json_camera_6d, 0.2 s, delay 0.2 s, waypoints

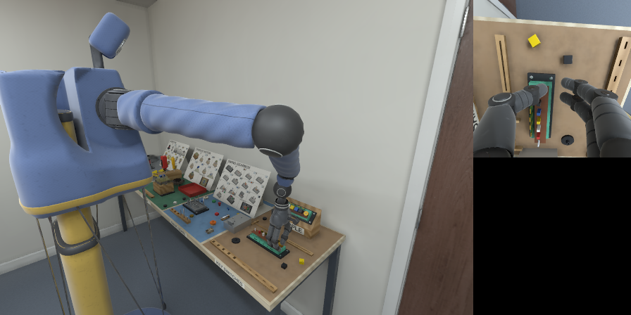R 195 387 1012, 1 96 26, -75 18 -64, 24, tips 0 -20 175, 15 26 178, -15 26 178. Base. Camera 720, -1 -96 -26
{"arm": {"position": [0.195, 0.387, 1.012], "rotation": [0.662, 0.191, -0.725, -0.750, 0.183, -0.636], "gripper": 0.024, "thumb": [0.000, -0.020, 0.175], "index": [0.015, 0.026, 0.178], "middle": [-0.015, 0.026, 0.178]}, "base": [0.000, 0.000, 0.000]}

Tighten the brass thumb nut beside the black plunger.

{"arm": {"position": [0.208, 0.389, 1.047], "rotation": [0.904, 0.106, -0.415, -0.428, 0.245, -0.870], "gripper": 0.030, "thumb": [0.000, -0.026, 0.176], "index": [0.015, 0.026, 0.178], "middle": [-0.015, 0.027, 0.178]}, "base": [0.000, 0.000, -0.001]}
